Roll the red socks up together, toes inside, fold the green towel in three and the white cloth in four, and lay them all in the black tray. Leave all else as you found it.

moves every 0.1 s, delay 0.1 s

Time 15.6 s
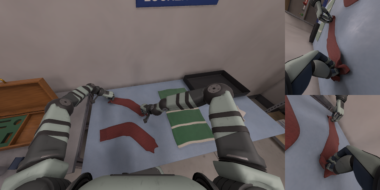C550 R508665341497600504440495580000t511531604i516542605m503541605r490538603e575570305 L441664373503598520400505493000t512470605i517456606m504459607r490461603e420586301 E500550

R501492497 L499492496
R500482495 L498482494
R499471493 L497471492
R498467491 L498466491
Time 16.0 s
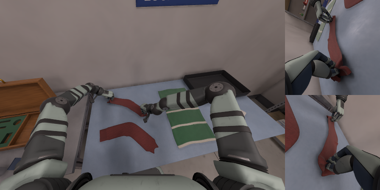C551 R508660339497600503440496580000t512531605i518541605m503540605r490538603e576564303 L441660371503598519400505493000t512470605i517457606m504458607r490461603e416578298 E500550

R499469492 L498468492500499500500
R499475494 L499475493
R500485497 L500485496
hold
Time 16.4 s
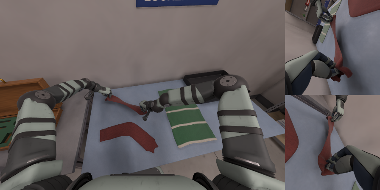C550 R507648337497600504440495580000t512531605i518541605m503540605r490538603e577557302 L440648369503598520400505492000t512470605i517457606m504458607r490461603e412568297 E500550

hold
hold
hold
hold
